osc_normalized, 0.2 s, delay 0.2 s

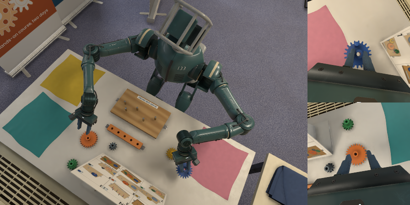R 648 -237 903, 54 1 -84, 0 -100 -1, 47. L 543 333 916, 37 39 -84, 73 -68 1, 24. Base. Camera 763 208 1955, -39 -17 -90, -51 86 6

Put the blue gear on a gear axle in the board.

[0.000, 0.000, 0.000, 0.000, 0.000, 0.000, 0.15, -0.131, -0.188, -0.002, 0.004, -0.008, -0.214, 0.98, 0.000, 0.000, 0.000]
